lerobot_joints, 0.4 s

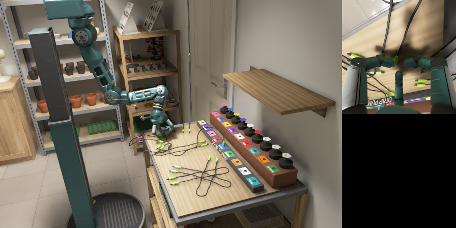R joints 17 11 88 -33 -113 -58, 403 -159 38, 16 -5 -99, 82 56 10, 26, tips 0 -22 136, 18 11 136, -19 11 137. Torso joints 812. Base. Camera 75 -1482 808, 25 87 -43, 95 -30 -5
{"j1.pos": 17.2, "j2.pos": 10.5, "j3.pos": 88.3, "j4.pos": -33.3, "j5.pos": -113.1, "j6.pos": -58.2, "grip.pos": 18, "thumb_x.pos": 0.0, "thumb_y.pos": -21.7, "thumb_z.pos": 136.5, "index_x.pos": 18.4, "index_y.pos": 10.6, "index_z.pos": 136.4, "middle_x.pos": -18.5, "middle_y.pos": 10.7, "middle_z.pos": 136.7, "t1.pos": 812.3, "forward.pos": 0.0, "left.pos": 0.0, "turn_left.pos": 0.0}

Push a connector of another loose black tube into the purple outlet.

{"j1.pos": 17.3, "j2.pos": 16.0, "j3.pos": 74.1, "j4.pos": -31.8, "j5.pos": -113.6, "j6.pos": -55.5, "grip.pos": 18, "thumb_x.pos": 0.0, "thumb_y.pos": -21.7, "thumb_z.pos": 136.4, "index_x.pos": 18.6, "index_y.pos": 10.8, "index_z.pos": 136.5, "middle_x.pos": -18.1, "middle_y.pos": 9.9, "middle_z.pos": 136.4, "t1.pos": 812.3, "forward.pos": 0.0, "left.pos": 0.0, "turn_left.pos": 0.0}
